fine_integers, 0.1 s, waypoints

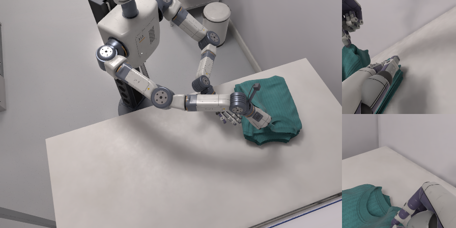R 820 -31 190, 8 49 -87, 99 -16 0, 0, tips 16 37 126, 17 50 125, 6 45 63, -10 43 56, -22 41 51. L 637 -62 44, 35 -5 -94, -93 12 -35, 29, tips 55 -104 74, 26 -142 99, 4 -153 102, -18 -145 98, -40 -123 85. Base. Camera 810 -722 1333, -29 37 -89, 83 56 -4
81971,-3107,18978,-20952,-17801,-5622,0,1552,3712,12551,1675,5028,12528,635,4474,6308,-981,4333,5562,-2203,4147,5099,63667,-6239,4433,-18957,21643,-3944,2867,5529,-10369,7422,2642,-14161,9949,400,-15311,10179,-1754,-14463,9773,-3993,-12297,8514,0,0,0

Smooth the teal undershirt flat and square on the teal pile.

82044,-3121,19015,-20930,-17863,-5622,9,1735,5932,11742,2091,3032,11597,636,4476,6298,-991,4357,5542,-2112,4008,5235,64685,-6259,4133,-18887,21553,-4040,2892,5493,-10386,7437,2685,-14413,9561,425,-15328,10243,-1800,-14531,9707,-4029,-12246,8559,0,0,2
